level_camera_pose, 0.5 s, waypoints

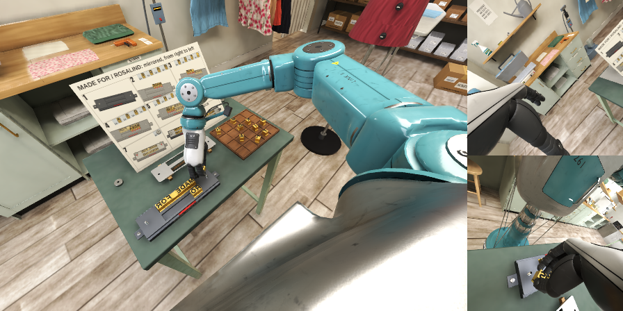R -97 451 305, 1 99 10, -15 10 -98, 14, tips 16 32 124, 23 61 125, 6 60 125. L -550 99 59, 0 100 0, 61 0 -79, 96, tips 15 12 123, 21 -106 124, 4 -106 125. Base. Head -38 52. Camera 519, 0 79 62, 100 0 0
R476613326501599510485510402014t500500500i500500500m500500500 L362525265500600500561500421096t500500500i500500500m500500500 B500500500 E500500

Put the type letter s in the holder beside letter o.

R468613310493599511558513419000t501509498i499496498m500496498 E501500
